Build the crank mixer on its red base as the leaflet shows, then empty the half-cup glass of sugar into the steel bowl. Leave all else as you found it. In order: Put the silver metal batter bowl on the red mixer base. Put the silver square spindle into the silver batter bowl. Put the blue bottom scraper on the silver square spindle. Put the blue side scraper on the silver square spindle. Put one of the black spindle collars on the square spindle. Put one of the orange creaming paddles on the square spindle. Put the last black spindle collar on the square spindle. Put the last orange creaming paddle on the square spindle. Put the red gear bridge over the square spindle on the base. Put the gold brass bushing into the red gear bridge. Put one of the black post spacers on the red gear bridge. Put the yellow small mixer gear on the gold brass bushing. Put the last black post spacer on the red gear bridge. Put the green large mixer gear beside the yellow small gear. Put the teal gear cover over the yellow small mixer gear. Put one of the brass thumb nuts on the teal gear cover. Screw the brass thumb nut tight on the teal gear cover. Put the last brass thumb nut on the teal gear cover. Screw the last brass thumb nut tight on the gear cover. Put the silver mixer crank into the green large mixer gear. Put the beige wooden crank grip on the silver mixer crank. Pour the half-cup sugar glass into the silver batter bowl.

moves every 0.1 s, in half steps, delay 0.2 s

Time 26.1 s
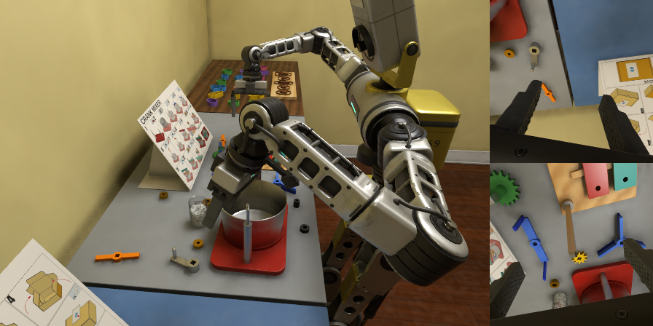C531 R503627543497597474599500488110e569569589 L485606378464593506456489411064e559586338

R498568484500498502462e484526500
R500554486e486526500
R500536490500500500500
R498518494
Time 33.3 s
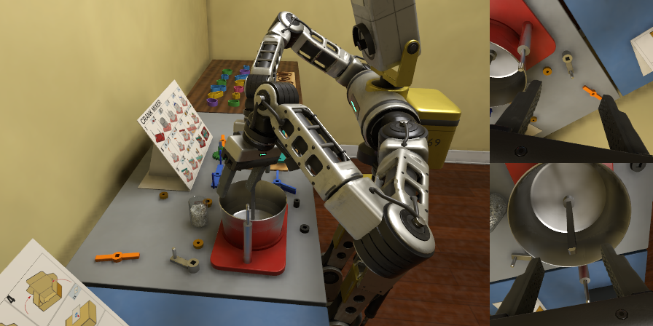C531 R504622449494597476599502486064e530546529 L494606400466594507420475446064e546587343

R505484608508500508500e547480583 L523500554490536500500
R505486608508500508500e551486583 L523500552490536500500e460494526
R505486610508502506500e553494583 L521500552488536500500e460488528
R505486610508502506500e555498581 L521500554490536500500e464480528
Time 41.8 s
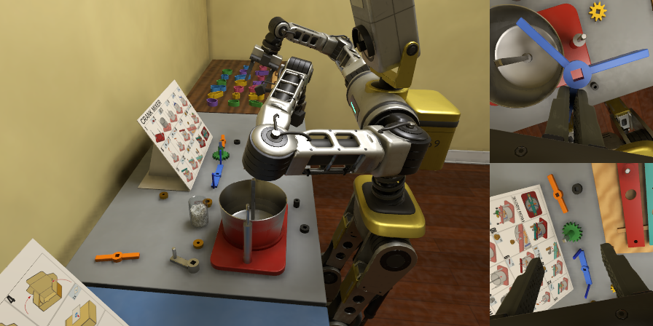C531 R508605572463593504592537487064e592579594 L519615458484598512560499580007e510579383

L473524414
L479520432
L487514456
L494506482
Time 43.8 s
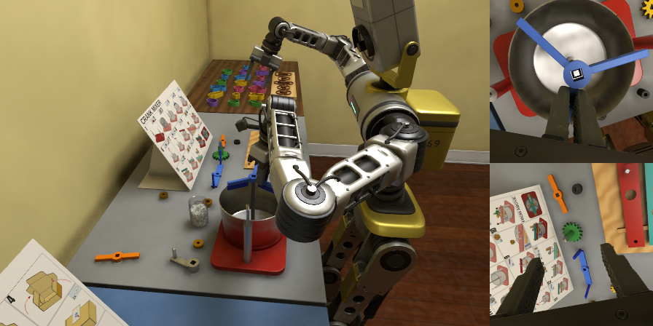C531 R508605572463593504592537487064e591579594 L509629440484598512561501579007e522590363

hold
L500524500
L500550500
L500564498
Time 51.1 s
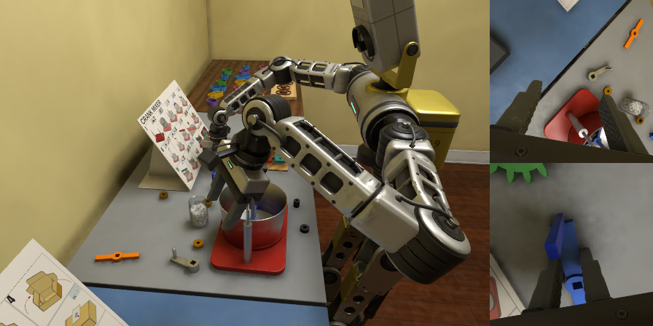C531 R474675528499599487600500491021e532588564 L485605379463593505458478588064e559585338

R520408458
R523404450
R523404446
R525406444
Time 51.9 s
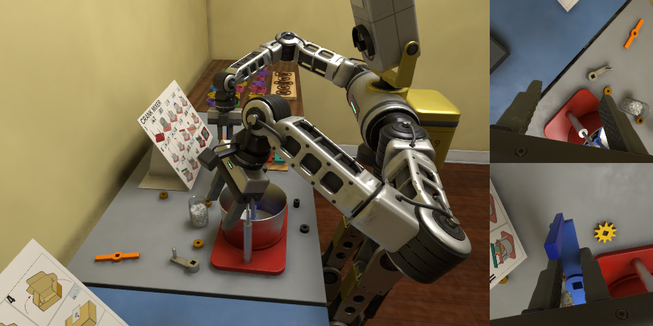C531 R483636508499599488599500490021e535565563 L485605379463593505458478588064e559585338

R535432420
R539444414
R543456410
R545470405498500500500
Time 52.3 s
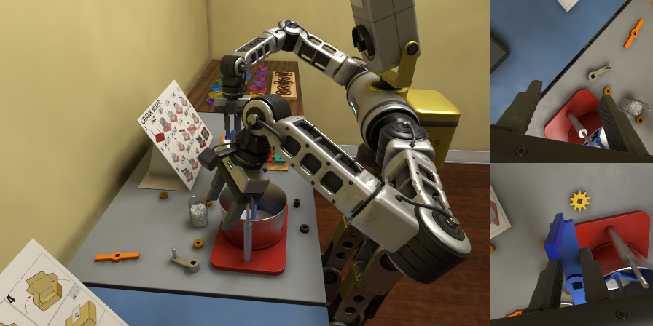C531 R490622493499599488599500489021e534558558 L485605379463593505458478588064e559585338

R545482401e487472436
R545494401e487474430
R545500401
R545508403
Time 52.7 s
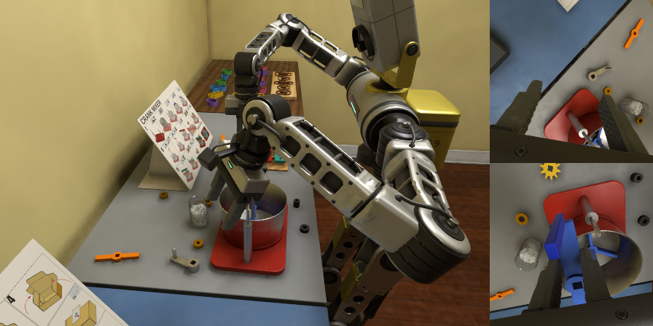C531 R501617470499599488599500489021e531550541 L485605379463593505458478588064e559585338

R541516410500502500500
R529528438
R514538466
R506528490498500500500
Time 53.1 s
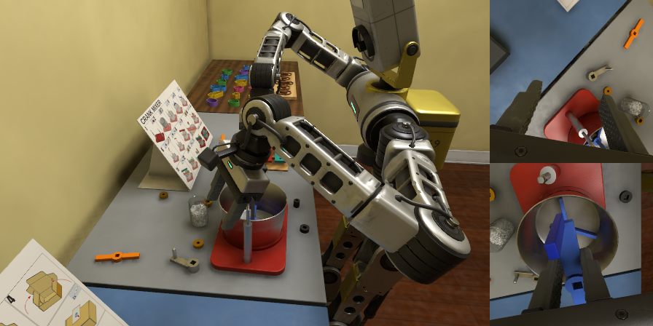C531 R510620452499599488599500488021e528549526 L485605378463593505458478588064e559585338

R502510498 L500500500
hold
hold
R484504504
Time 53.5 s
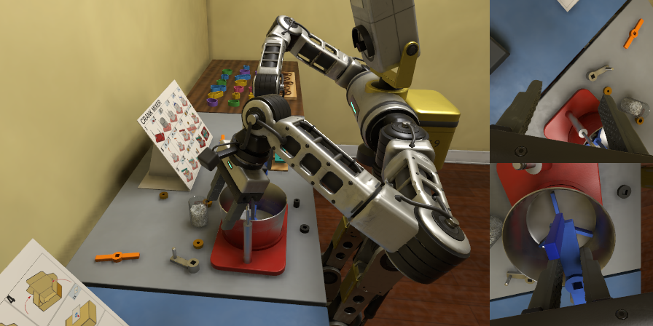C531 R511624450499599488599499488021e527551525 L485605379463593505458478588064e559585338

R470510506
R470514506500498502500
R480518504
R490516502
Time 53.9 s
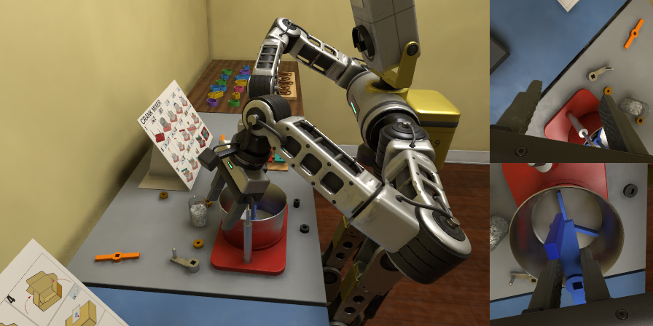C531 R506626451499599488599500488021e526553525 L485605379463593505458478588064e559585338

R496514500
R498514500
R500512500
R500508500
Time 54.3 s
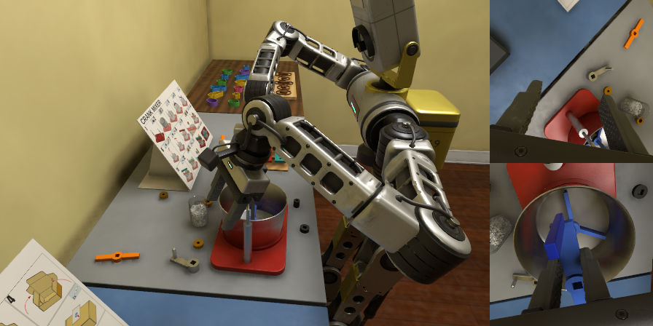C531 R504629451498599488599500489021e525555525 L485605379463593505458478588064e559585338

hold
hold
hold
R500522500
R500546498
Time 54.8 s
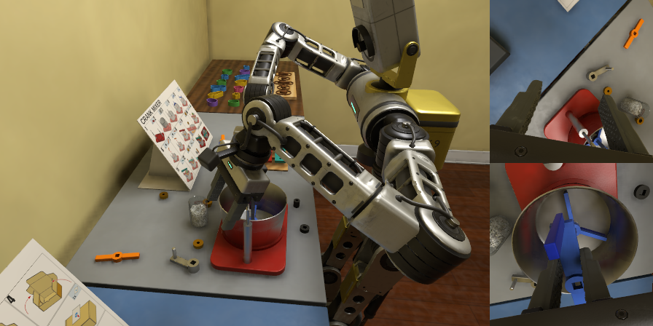C531 R504630451498599488599500489021e525555524 L485605379463593505458478588064e559585338

R502558498e490522490
R502560500e490522488
R500562500e490526488
R500564500e490528490
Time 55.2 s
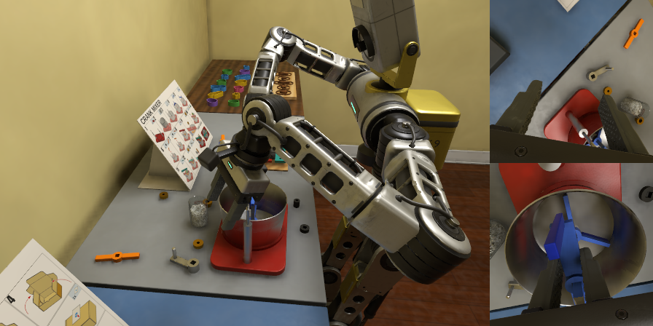C531 R504640451498599488599500489021e523560522 L485605379463593505458478588064e559585338

R500564498
R500560498
R500556500
R500550500
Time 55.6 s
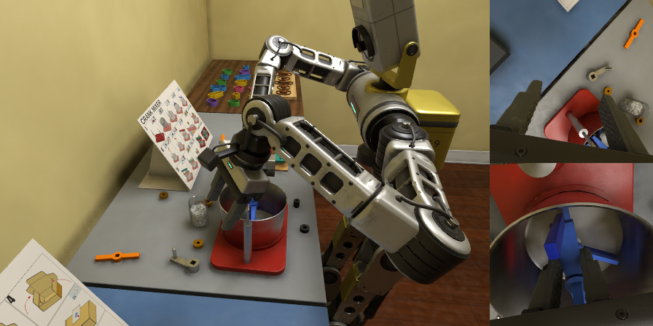C531 R505654451498599488599500489021e520567519 L485605379463593505458478588064e559585338

R500536500
R500524500
hold
hold
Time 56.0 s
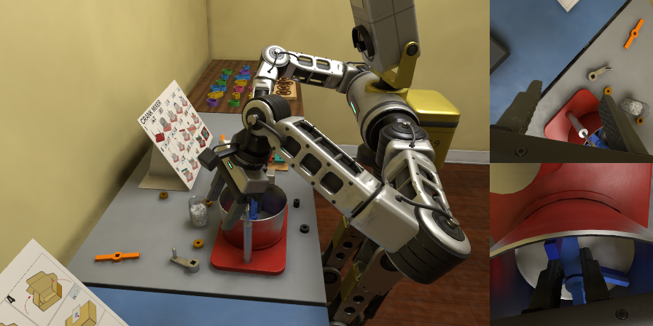C531 R505663451498599488599500489021e519572518 L485605379463593505458478588064e559585338

hold
R500500500500500500500
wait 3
R500500500500500500540
R500502498500500500540
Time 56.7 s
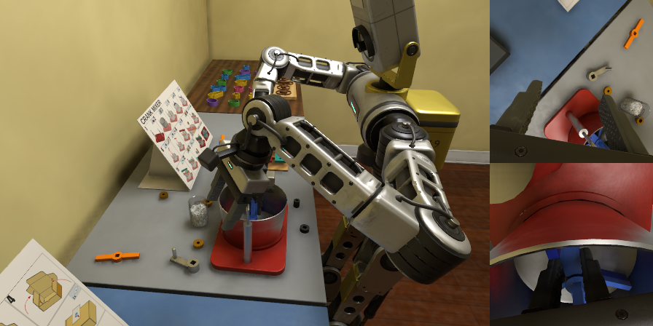C531 R505664451498599487599500488021e519572518 L485605379463593505458478588064e559585338

R500502498500500500540
R500502500500500500510
R500490500
R500466500
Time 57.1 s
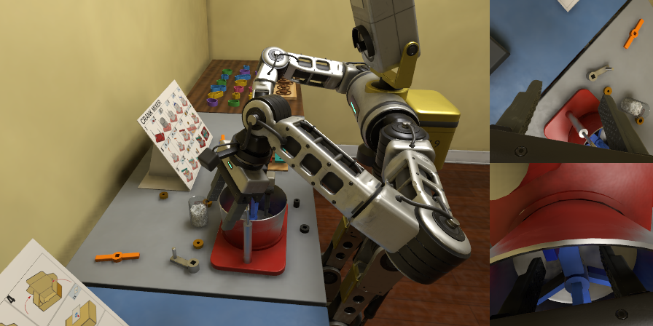C531 R505664450498599487599500488064e519572518 L485605379463593505458478588064e559585338

R500442500
R500430500
R500426500
R500424500
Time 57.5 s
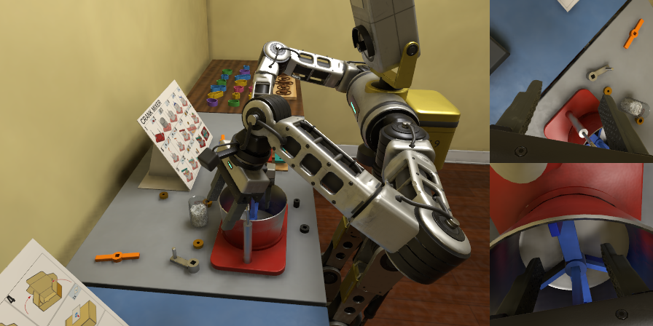C531 R505653451498599487599501488064e521566520 L485605379463593505458478588064e559585338

R502424500
R502424500
R500424500
R498424500498500500500
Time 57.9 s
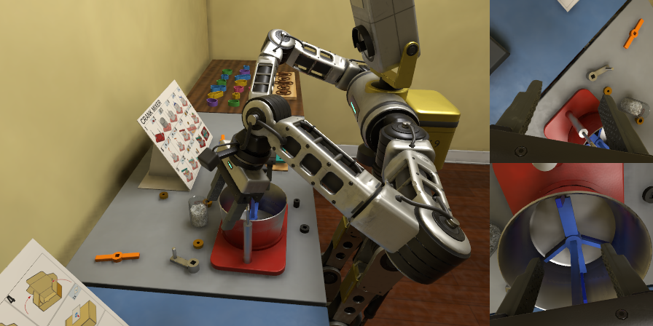C531 R505639451498599487599501489064e523560523 L485605379463593505458478588064e559585338

R506434500496500500500e516468514
R522458502494502500500e516472516
R546482503492502500500
R572500505490502502500
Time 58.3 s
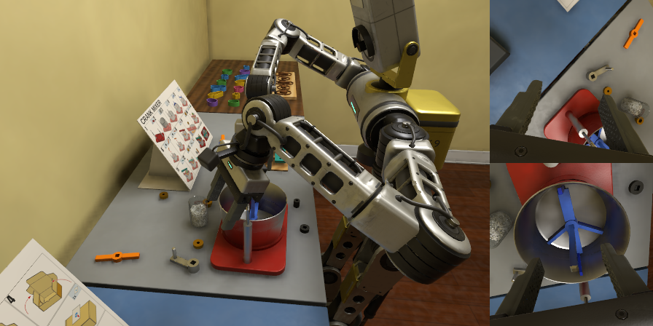C531 R507623451498599484599501488064e527551527 L485605379463593505458478588064e559585338

R592512505488502502500
R604520505486502502500
R602528505486502502500
R592548505486502502500e514476492
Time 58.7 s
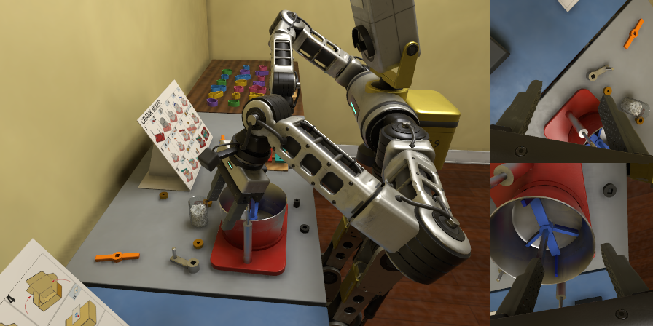C531 R525625452496597476599501486064e531547533 L485605379463593505458478588064e559585338

R574568503486502500500e506484472
R548586501488502500500e490504458
R526596500488502500500e470538458
R514602500486500500500e448582477
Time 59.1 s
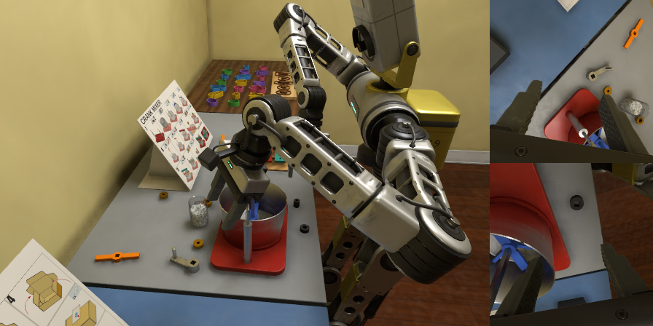C531 R541639453494594466599501485064e532544527 L485605379463593505458478588064e559585338

R506600498486500502500e440614503
R500584498488502502500e456614511
R498558498492502502500
R498528498
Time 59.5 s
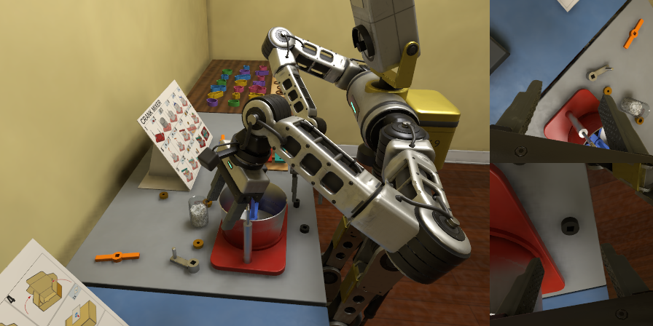C531 R543660452494590457599500484064e521565526 L485605379463593505458478588064e559585338

R498508500
hold
hold
R500520490500500500482
R500540480500498500500
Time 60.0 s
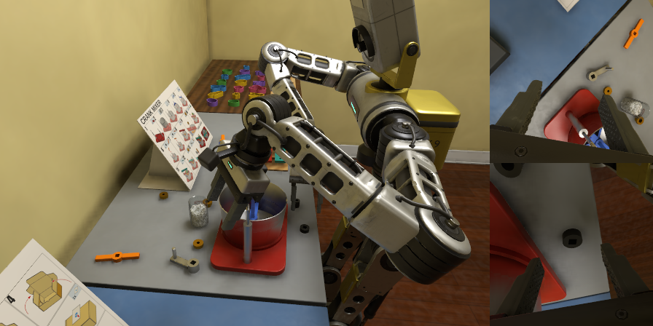C531 R543663452493590456599500484064e520570527 L485605379463593505458478588064e559585338

R498548476e490548474
R496544478498498500500e494540474
R498536484498498500500e496532482
R500526488e498528488
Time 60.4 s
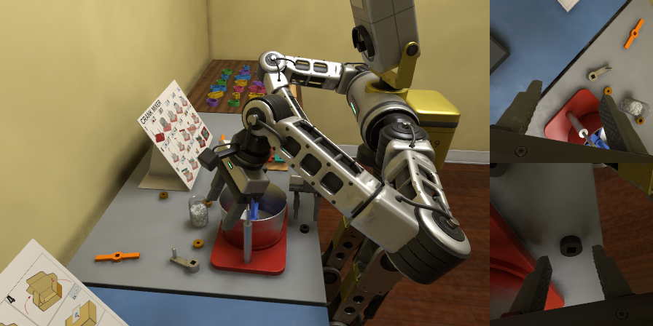C531 R543672448493590456599500485046e518579522 L485605379463593505458478588064e559585338

R500514492e498516496
L500500500
hold
hold
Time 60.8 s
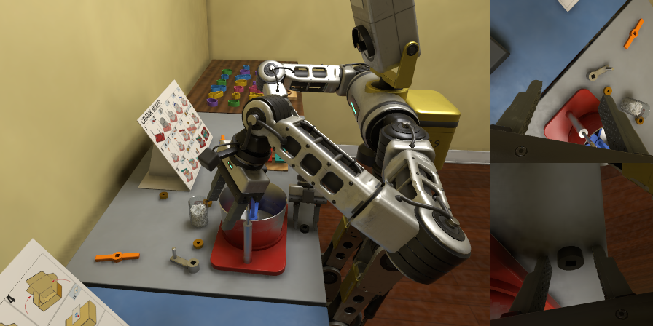C531 R543676446494589455599500485046e518583520 L485605379463593505458478588064e559585338

R500502500500500500460
R500502500500500500460
R500502500500500500472
hold
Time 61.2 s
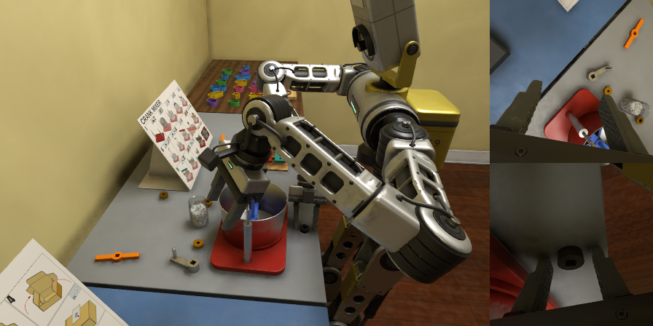C531 R543676446494589455599500486027e518583520 L485605379463593505458478588064e559585338

R500498500
R498476500500498500500
R496446498500494500500
R492422500500492500500e516400498
R488408502500490500500
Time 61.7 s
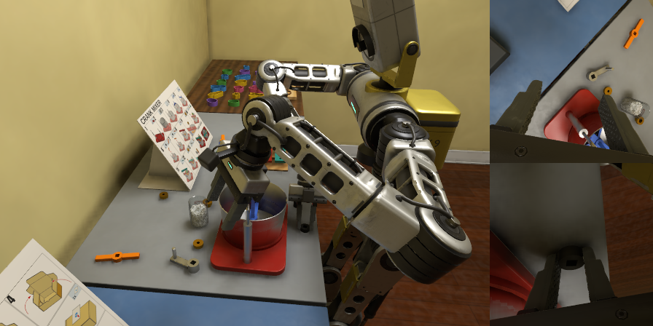C531 R542672446494589455599500487026e518577521 L485605379463593505458478588064e559585338

R484402502500488500500
R482406502502486500500
R482418500500488500500e572382483
R482430498498492500500e540444522
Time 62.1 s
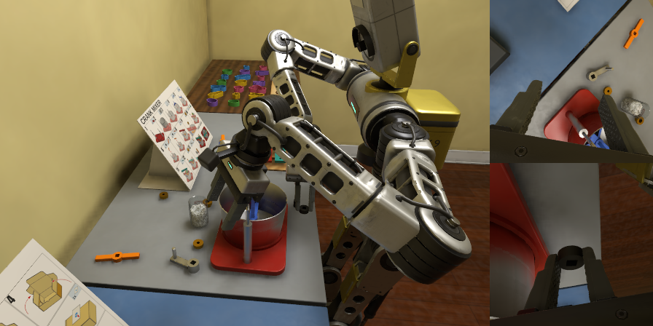C531 R540652447498589455600500495026e528548519 L485605379463593505458478588064e559585338

R482436498498494500500
R474432504500492498500
R464422504500488498500
R446430505500486500500
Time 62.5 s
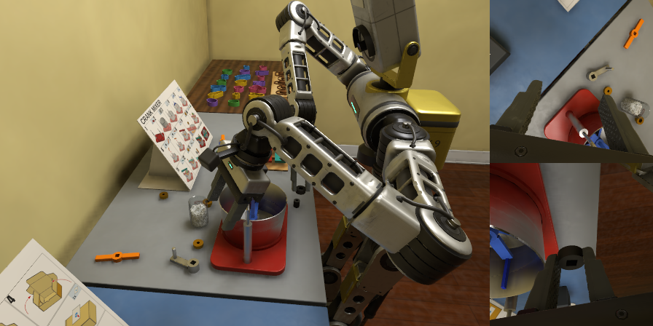C531 R535637446500589455600501501026e533543529 L485605379463593505458478588064e559585338

R426452505500486500500
R412478505500488500500
R406494505500488500500
R416500505500490500500
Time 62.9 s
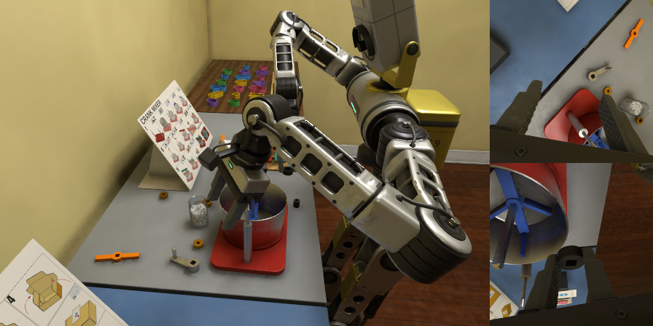C531 R522624447505589455599500511026e529554540 L485605379463593505458478588064e559585338

R434500505500492500500
R460500504500494502500
hold
hold
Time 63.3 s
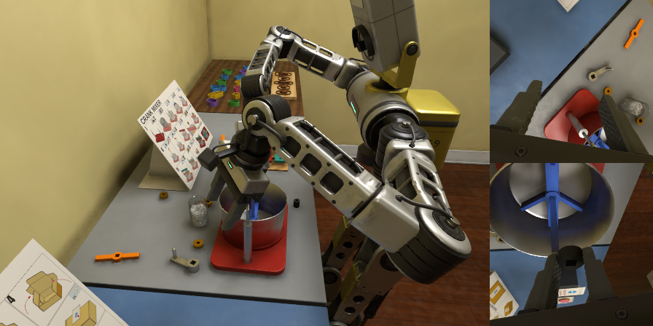C531 R506623448509589455598499518026e525561540 L485605379463593505458478588064e559585338

hold
hold
R496502486502500500500
R494506472
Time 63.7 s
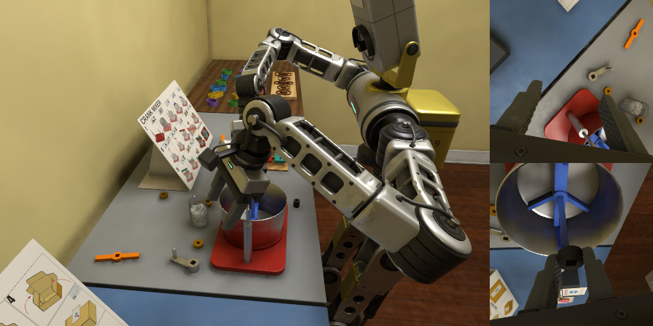C531 R505623448509589455598500519026e525561540 L485605379463593505458478588064e559585338

R494510470
R494512478e494502476
R496514490e498500486
R498514498
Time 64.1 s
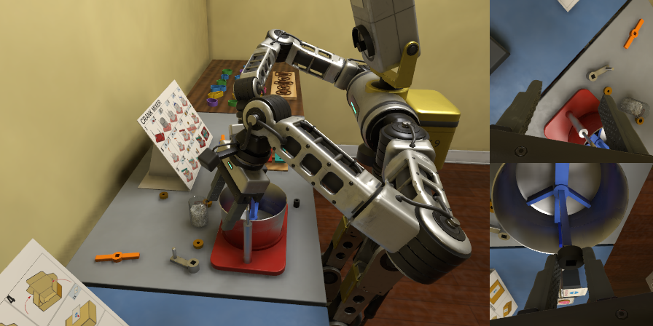C531 R504625444509589456598500519026e523562535 L485605378463593505458478588064e559585338

R500514500
R500512500
R500508500
hold
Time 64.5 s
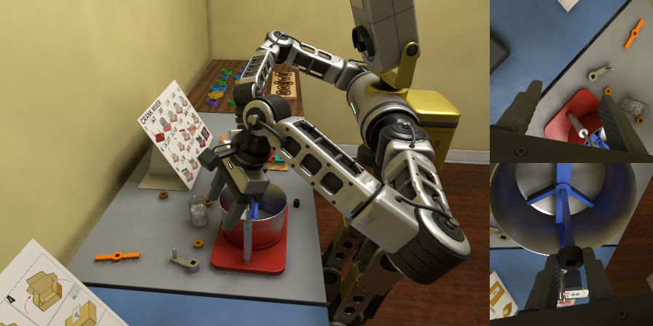C531 R504628442509589456598500519026e523563533 L485605379463593505458478588064e559585338

hold
hold
R500520500
R500542500
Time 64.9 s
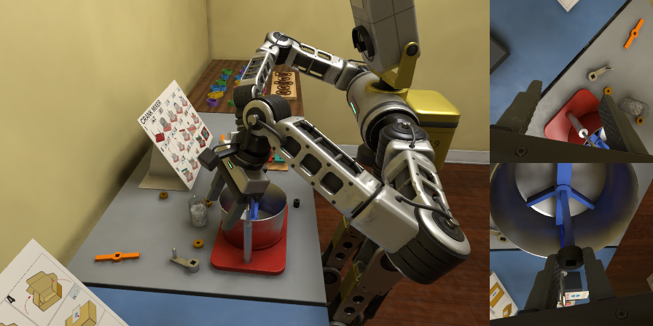C531 R504629442509589456598500519026e523563533 L485605379463593505458478588064e559585338

R500556498
R500558500
R500558500
R500558500
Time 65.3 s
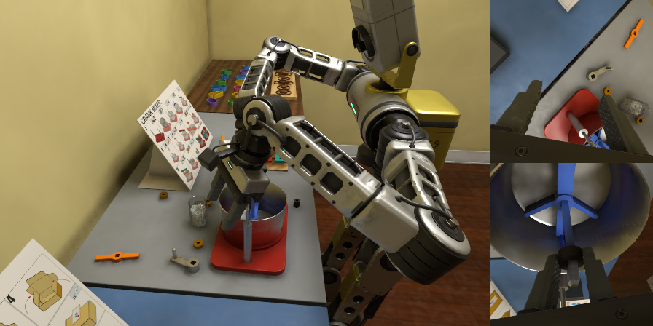C531 R504639442509589456598500519026e521569532 L485605379463593505458478588064e559585338

R498558500
R500556500
R500550500
R500544500
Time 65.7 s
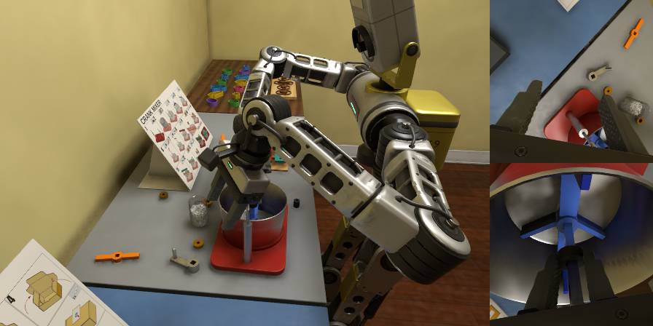C531 R504651442509589456598499519026e520574531 L485605379463593505458478588064e559585338

R500532500
R500522498
R500510498
R500504500
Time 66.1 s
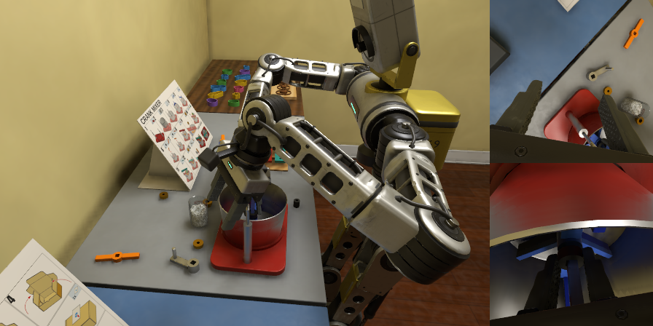C531 R504659442509589456598500519026e519580529 L485605379463593505458478588064e559585338

hold
hold
R500500498500500500538
hold
hold
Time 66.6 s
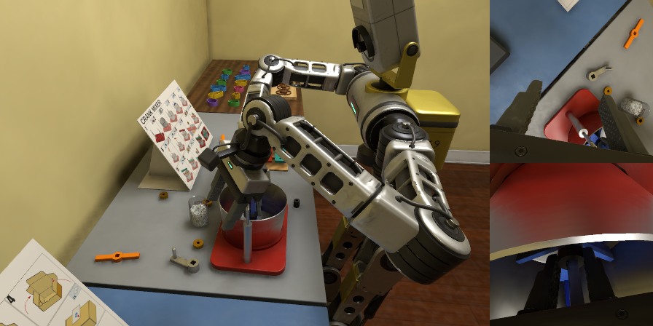C531 R504660442509589456598500519026e519580529 L485605379463593505458478588064e559585338

hold
R500494500
R500472500
R500448500e506462506
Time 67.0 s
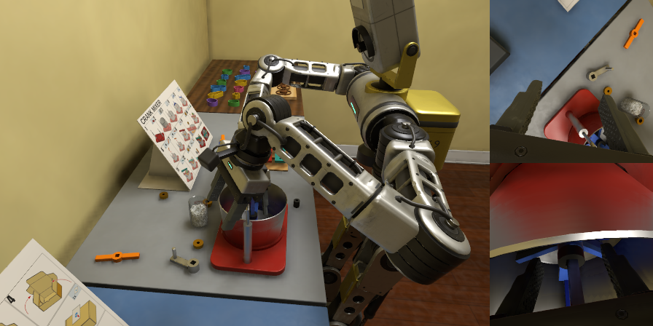C531 R504660442509589456598500519064e519580529 L485605379463593505458478588064e559585338

R500432502
R500426500
R500426500
R500426500
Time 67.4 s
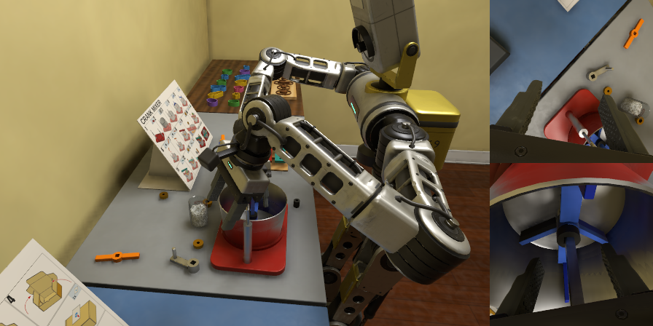C531 R504648442508589456598500519064e520571531 L485605379463593505458478588064e559585338

R500424500
R500426502
R500432512502500502500
R500442526506500504500
